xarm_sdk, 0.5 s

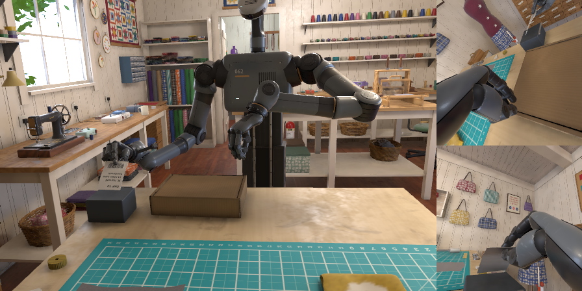R 582 -407 154, 87 31 -37, 47 -39 79, 0, tips 17 39 123, 24 50 124, 6 44 68, -13 42 60. L 496 2 174, 10 0 -99, -75 65 -8, 3, tips 17 -37 124, 24 -56 125, 6 -57 125, -13 -57 121. Base. Camera 1529 218 470, -93 -26 -24, -26 97 -4
right.set_servo_cartesian([581.7, -406.7, 153.9, 115.4, -29.5, 96.3])
right.set_gripper_position(0)
right.move_thumb(16.6, 38.8, 122.6)
right.move_index(23.8, 50.5, 124.0)
right.move_middle(5.6, 43.8, 67.9)
right.move_ring(-13.4, 41.6, 60.3)
left.set_servo_cartesian([495.7, 2.4, 174.5, -175.5, 3.9, -130.7])
left.set_gripper_position(28)
left.move_thumb(16.5, -36.9, 123.7)
left.move_index(24.3, -56.2, 125.0)
left.move_middle(5.6, -56.9, 124.6)
left.move_ring(-13.5, -57.2, 120.8)
base.move(0.0, 0.0, 0.0)

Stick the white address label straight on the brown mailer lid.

right.set_servo_cartesian([582.0, -406.8, 154.8, 115.3, -29.5, 96.3])
right.move_thumb(17.4, 41.8, 122.0)
right.move_index(23.7, 47.9, 123.0)
right.move_middle(5.6, 43.8, 68.0)
right.move_ring(-13.5, 41.6, 60.4)
left.set_servo_cartesian([495.6, 2.2, 174.5, -175.5, 3.9, -130.7])
left.set_gripper_position(33)
left.move_thumb(16.4, -36.8, 123.6)
left.move_index(24.6, -56.1, 124.5)
left.move_middle(5.6, -56.2, 123.9)
left.move_ring(-13.9, -57.3, 120.8)
